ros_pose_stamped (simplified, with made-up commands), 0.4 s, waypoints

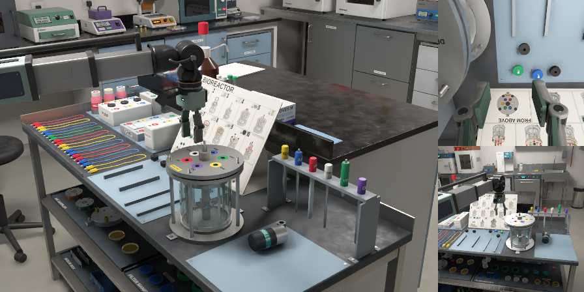R 722 -227 983, 0 0 -100, -2 100 0, 48. Base. Camera -18 -1361 1501, 55 75 -38, 80 -60 -2
pose: {position: {x: 0.7218, y: -0.2270, z: 0.9832}, orientation: {x: 0.012, y: -1.000, z: -0.001, w: 0.001}}
gripper: {position: 0.0475}
base: {forward: 0.0000, left: 0.0000, turn_left: 0.000}

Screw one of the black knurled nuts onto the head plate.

pose: {position: {x: 0.7229, y: -0.1948, z: 0.8367}, orientation: {x: 0.256, y: -0.967, z: -0.002, w: 0.000}}
